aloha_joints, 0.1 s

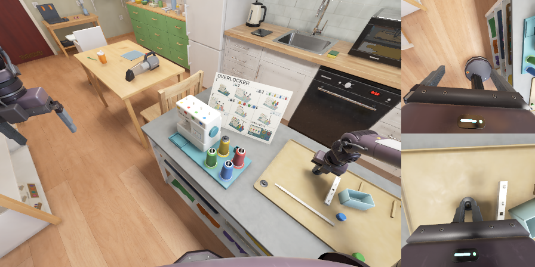R joints 72 72 -108 67 -46 -1 -45, 451 -596 42, 15 -15 -98, -72 -69 0, 15. L joints -24 138 20 97 -73 42 138, 467 382 397, -4 0 -100, 29 -96 -1, 110. Torso joints 821. Base. Head -6 48. Camera 134 -9 729, 66 -6 -75, -10 -100 0
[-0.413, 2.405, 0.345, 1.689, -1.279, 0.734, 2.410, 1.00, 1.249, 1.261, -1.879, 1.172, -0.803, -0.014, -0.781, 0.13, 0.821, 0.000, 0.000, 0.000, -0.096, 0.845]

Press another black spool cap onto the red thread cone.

[-0.412, 2.404, 0.344, 1.690, -1.279, 0.733, 2.410, 1.00, 1.341, 1.334, -1.838, 1.294, -0.923, -0.067, -0.807, 0.00, 0.821, 0.000, 0.000, 0.000, -0.096, 0.845]
